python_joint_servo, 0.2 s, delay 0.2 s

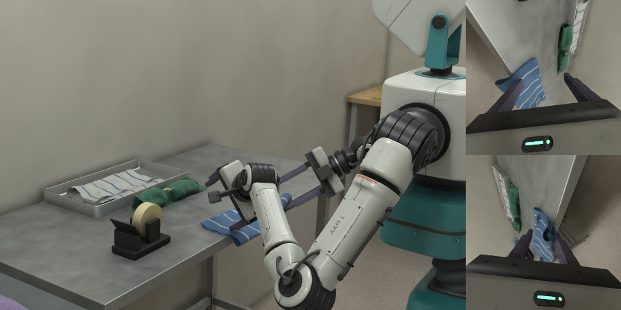R joints 3 34 -22 127 -149 53 115, 485 -107 855, 69 50 -53, -61 0 -79, 57. L joints 16 33 -28 122 -146 58 119, 527 89 885, 68 -51 -53, 61 0 79, 109. Torso joints 334. Base. Camera -306 1331 1446, 52 -80 -28, -83 -55 3
right.servo_j([0.044, 0.591, -0.390, 2.219, -2.592, 0.932, 2.006])
right.gripper.move(0.057)
left.servo_j([0.285, 0.573, -0.493, 2.128, -2.551, 1.009, 2.074])
left.gripper.move(0.109)
torso.move(0.334)
base.move(0.000, 0.000, 0.000)

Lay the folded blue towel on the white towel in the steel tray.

right.servo_j([0.018, 0.594, -0.393, 2.219, -2.603, 0.911, 2.005])
right.gripper.move(0.043)
left.servo_j([0.284, 0.573, -0.495, 2.124, -2.552, 1.006, 2.072])
left.gripper.move(0.110)
